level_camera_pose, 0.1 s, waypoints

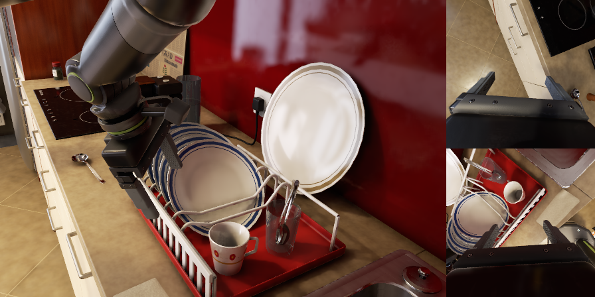R -84 316 521, 31 92 23, -24 31 -92, 97. L -664 383 999, 12 87 47, 99 -16 5, 110. Camera 517, 1 43 90, 100 -3 0
R479579380531592523476531408097 L334596500512587547599484505110

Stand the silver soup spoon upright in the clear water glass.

R479579381531592523476531408097 L334596500512587547598484505110
